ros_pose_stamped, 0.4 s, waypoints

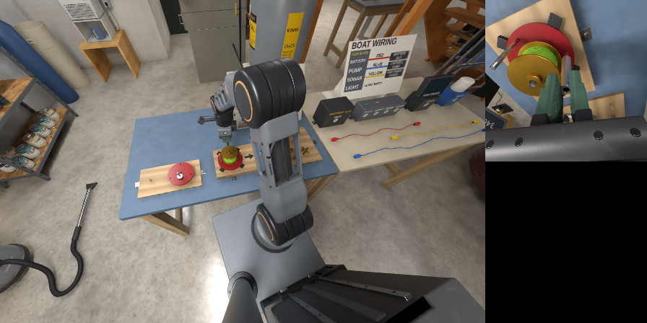R 481 27 963, 0 0 -100, 94 -33 0, 13. Base. Head -22 58. Camera 4 141 1536, 49 -20 -85, -37 -93 0
pose: {position: {x: 0.4805, y: 0.0270, z: 0.9633}, orientation: {x: -0.815, y: -0.579, z: 0.002, w: 0.001}}
gripper: {position: 0.0125}
base: {forward: 0.0000, left: 0.0000, turn_left: 0.000}
head: {pan: -0.383, tilt: 1.013}

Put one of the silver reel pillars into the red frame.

pose: {position: {x: 0.4797, y: 0.0273, z: 0.9303}, orientation: {x: -0.815, y: -0.579, z: 0.001, w: 0.000}}
gripper: {position: 0.0003}
base: {forward: 0.0000, left: 0.0000, turn_left: 0.001}
